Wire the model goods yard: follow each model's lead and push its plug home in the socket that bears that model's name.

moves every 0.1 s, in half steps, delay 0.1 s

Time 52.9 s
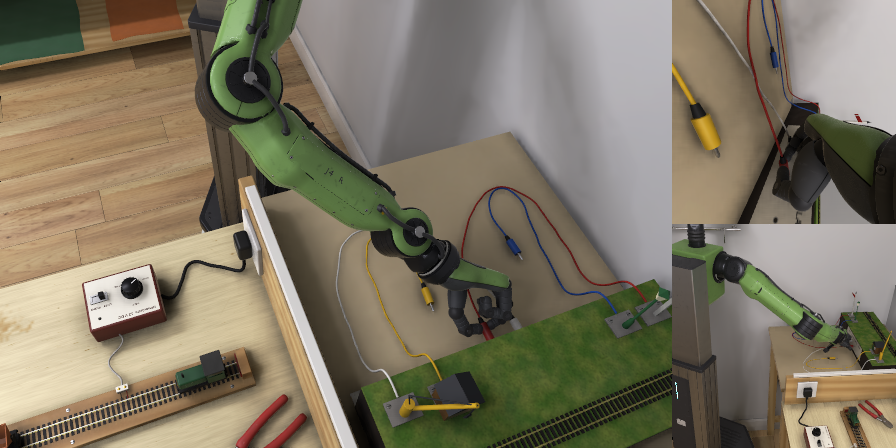C557 R570699338530567432592499539002t518534607i519557608m507544564r489543557e478625382

R501500490i505479484r500501499
R501498488
R499498488502500498500
R499498486
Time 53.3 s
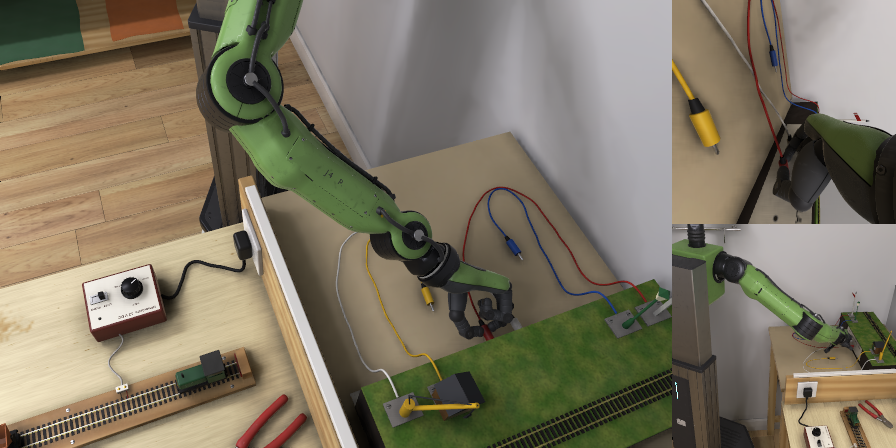C557 R571698337531567432592497539002t518534607i518557608m507545563r490543556e478626383

R499500484502500498500
R499500482500502498500
R500502482500502498500
R500502480500502498500
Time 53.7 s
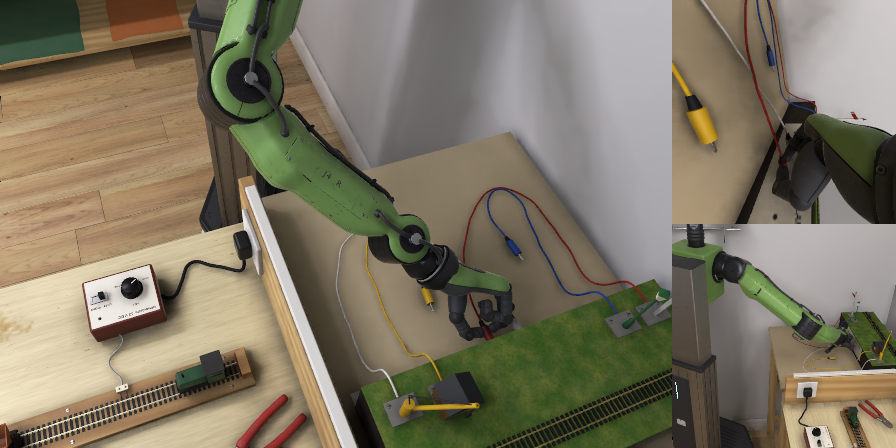C557 R571698336532567433592495539002t519534607i518557608m507545563r490544556e479627383

R500502480502500496500
R499500484
hold
hold
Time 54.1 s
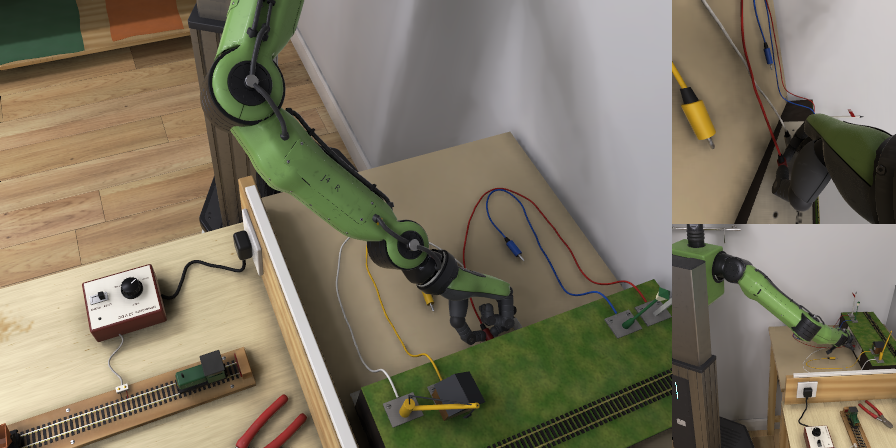C557 R571698335534567434592492539002t519534607i518557608m507545563r490544556e479628383

R499500492500500502500t500512494i502488494
R500498500502500502500t500500501i500499500
Rt500498500i500501500
Rt500497501i500503500
Rt500496500i499505500
